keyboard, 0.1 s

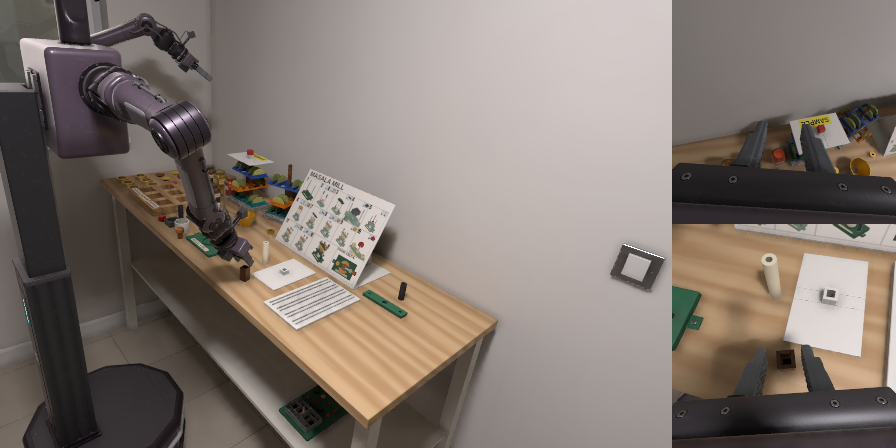R -218 648 1139, 29 79 55, 89 0 -46, 37. L -513 195 1830, 70 62 35, 45 0 -89, 37. Base. Camera 721, 4 40 92, 99 -10 0

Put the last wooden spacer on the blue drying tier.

-
